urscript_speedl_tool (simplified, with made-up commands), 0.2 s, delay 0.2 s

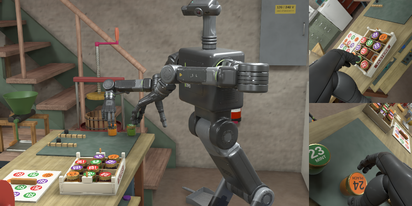R -249 664 2302, 0 100 0, -1 0 -100, 64, tips 15 7 124, 24 87 126, 6 86 125, -10 40 66, -22 39 59. L -21 448 1565, 0 100 0, 87 0 -49, 96, tips 15 12 123, 21 -106 124, 4 -106 125, -13 -107 122, -28 -104 102. Base. Camera 740, 0 23 97, 100 2 0

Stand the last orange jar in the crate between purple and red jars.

right: speedl(in_tool([0.001, -0.001, 0.002, 0.00, 0.00, 0.00]), a=5)
right: rq_move(84)
right: set_thumb([0.000, 0.005, 0.000])
right: set_index([0.000, 0.000, 0.000])
right: set_middle([0.000, -0.008, 0.000])
right: set_ring([0.000, 0.000, 0.000])
right: set_little([0.000, 0.000, 0.000])
left: speedl(in_tool([0.000, 0.000, 0.000, 0.00, 0.00, 0.00]), a=5)
left: rq_move(0)
left: set_thumb([0.000, 0.000, 0.000])
left: set_index([0.000, 0.000, 0.000])
left: set_middle([0.000, 0.000, 0.000])
left: set_ring([0.000, 0.000, 0.000])
left: set_little([0.000, 0.000, 0.000])
set_base([0.000, 0.000, 0.00])
